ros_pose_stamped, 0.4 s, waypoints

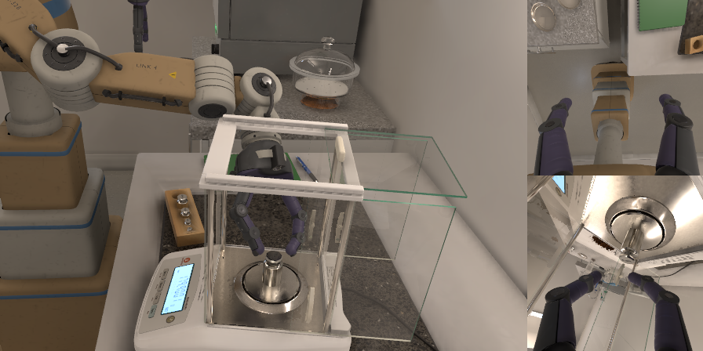R 509 -642 154, 7 -79 -61, 89 32 -32, 39, tips 0 -28 145, 0 27 146. L 282 -37 250, 0 0 -100, 0 -100 0, 126, tips 0 75 146, 0 -74 147. Camera 405 -1136 568, 14 85 -52, 99 -12 7
right_pose: {position: {x: 0.5095, y: -0.6420, z: 0.1543}, orientation: {x: 0.459, y: 0.772, z: -0.359, w: 0.255}}
right_gripper: {position: 0.0388}
right_thumb: {thumb_x: 0.0000, thumb_y: -0.0282, thumb_z: 0.1455}
right_index: {index_x: 0.0000, index_y: 0.0272, index_z: 0.1462}
left_pose: {position: {x: 0.2819, y: -0.0372, z: 0.2503}, orientation: {x: -1.000, y: 0.000, z: 0.001, w: 0.001}}
left_gripper: {position: 0.1261}
left_thumb: {thumb_x: 0.0000, thumb_y: 0.0746, thumb_z: 0.1460}
left_index: {index_x: 0.0000, index_y: -0.0741, index_z: 0.1465}

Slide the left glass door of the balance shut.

right_pose: {position: {x: 0.4991, y: -0.6236, z: 0.1617}, orientation: {x: 0.386, y: 0.822, z: -0.385, w: 0.167}}
right_gripper: {position: 0.0390}
right_thumb: {thumb_x: 0.0000, thumb_y: -0.0277, thumb_z: 0.1455}
right_index: {index_x: 0.0000, index_y: 0.0271, index_z: 0.1462}
left_pose: {position: {x: 0.2819, y: -0.0374, z: 0.2502}, orientation: {x: -1.000, y: 0.000, z: 0.001, w: 0.000}}
